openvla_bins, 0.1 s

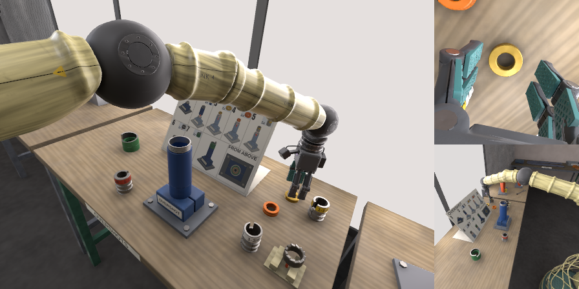R 253 132 704, -8 84 53, 23 -50 83, 66. Camera 520, 7 -84 -53

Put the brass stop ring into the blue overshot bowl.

128 128 128 128 128 128 151
